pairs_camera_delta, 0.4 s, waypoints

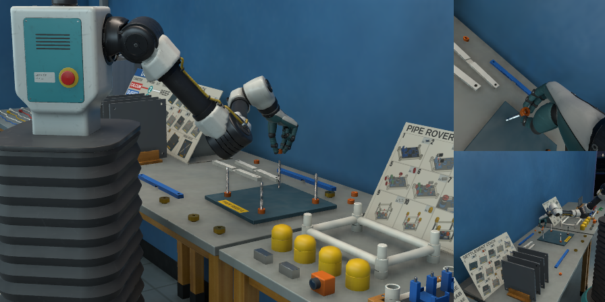R 168 -7 2158, 0 97 23, 79 -14 60, 13, tips 15 31 125, 24 61 125, 6 56 126, -10 42 56, -22 42 51. Base. Camera 615, 0 -98 -22

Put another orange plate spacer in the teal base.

position x=+0 y=+10 z=+1 rotation rx=-0.1 ry=+0.0 rz=+0.0 grip=-13 thumb thumb_x=+0 thumb_y=+9 thumb_z=-2 index index_x=-1 index_y=-4 index_z=-1 middle middle_x=+0 middle_y=-5 middle_z=-2 ring ring_x=+0 ring_y=+2 ring_z=+0 little little_x=+0 little_y=+0 little_z=+0 | base forward=+0 left=+0 turn_left=+0.0
